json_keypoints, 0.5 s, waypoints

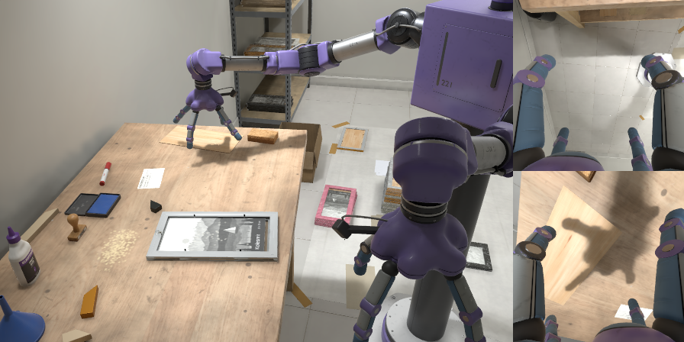R 498 -757 76, 2 0 -100, 92 38 2, 195, tips 0 -110 179, 140 0 163, 0 110 179, -146 0 157. L 790 319 290, -2 6 -100, -8 -100 -6, 195, tips 0 110 179, 110 0 179, 0 -110 179, -110 0 179. Camera 1265 559 855, -51 -67 -54, -78 62 -4
{"right": {"points": [495.6, -756.7, 196.2, 398.7, -798.2, 74.2, 597.8, -716.1, 78.2], "thumb": [0.0, -109.5, 179.1], "index": [139.9, 0.2, 162.8], "middle": [0.2, 109.9, 178.6], "ring": [-146.0, 0.2, 157.4]}, "left": {"points": [792.6, 311.8, 410.0, 782.2, 211.9, 283.8, 798.6, 426.3, 296.6], "thumb": [0.0, 109.8, 178.8], "index": [109.9, 0.0, 178.8], "middle": [0.0, -109.8, 178.8], "ring": [-109.9, 0.0, 178.8]}}

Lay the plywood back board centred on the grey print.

{"right": {"points": [458.1, -829.9, 172.3, 370.0, -887.9, 50.6, 552.6, -774.7, 54.2], "thumb": [0.0, -109.8, 179.2], "index": [145.5, 0.2, 157.2], "middle": [0.2, 110.1, 178.6], "ring": [-145.6, 0.2, 157.1]}, "left": {"points": [792.8, 311.7, 409.8, 782.3, 211.9, 283.6, 798.7, 426.3, 296.6]}}
